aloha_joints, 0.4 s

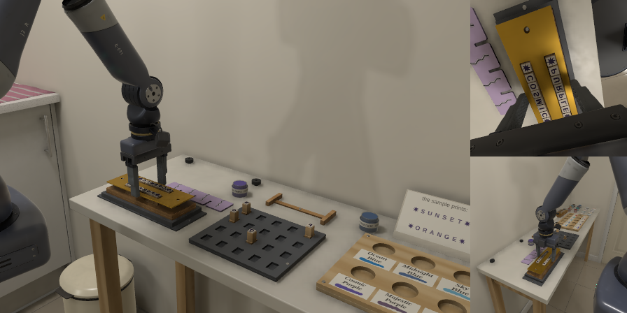R joints -3 42 105 0 33 86, 441 22 51, 0 0 -100, -99 -14 0, 72. Torso joints 547. Camera -95 -801 493, 66 66 -36, 71 -70 1
[-0.058, 0.732, 1.831, -0.005, 0.574, 1.497, 0.65, 0.547]

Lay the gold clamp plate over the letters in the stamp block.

[-0.056, 0.756, 1.831, -0.005, 0.549, 1.496, 0.54, 0.547]
